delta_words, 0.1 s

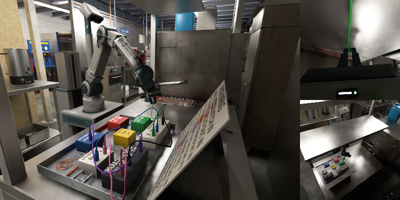R 22 262 886, 21 76 62, -98 21 7, 11. Base. Camera 356, 0 28 96, 100 -1 0

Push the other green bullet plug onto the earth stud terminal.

R left 6 up 29 near 22 tipnear 8 ccw 2 tipright 4 close 11 B500500500
